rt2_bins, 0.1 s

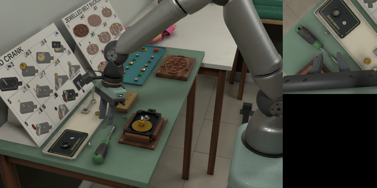R 549 135 75, 13 21 -97, 82 -58 -1, 36. Camera 129 976 729, 28 -81 -52, -95 -32 -1

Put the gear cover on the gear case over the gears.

0 141 139 124 124 134 100 165
